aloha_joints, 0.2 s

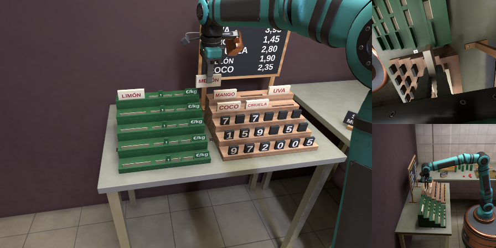R joints -35 9 91 -1 79 100, 627 397 175, 1 -1 -100, 91 42 0, 10. Camera -169 280 526, 80 20 -57, 25 -97 2
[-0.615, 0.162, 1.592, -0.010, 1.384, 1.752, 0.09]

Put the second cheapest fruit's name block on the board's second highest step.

[-0.709, 0.174, 1.588, -0.003, 1.377, 1.845, 0.00]
